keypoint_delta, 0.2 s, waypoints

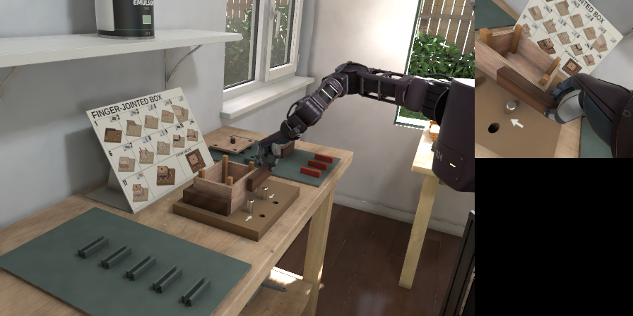R 108 442 1060, -5 99 -9, -88 0 47, 11, tips 13 26 104, 20 50 105, 6 50 105, -8 35 47, -18 35 43. Base. Camera 549, 2 37 93, 100 -5 0

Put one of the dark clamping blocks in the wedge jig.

R501506502488499502508499491t501515495i499493498m499491496r500500500l500500500 B500500500
